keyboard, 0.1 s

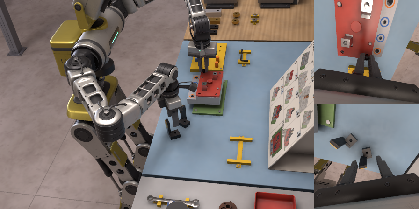R -68 1047 1138, 0 100 0, 31 0 -95, 50. L 68 1041 1417, 0 100 1, -96 0 28, 12. Base. Camera 2017, -8 65 76, 99 12 0

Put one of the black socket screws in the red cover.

L> x12
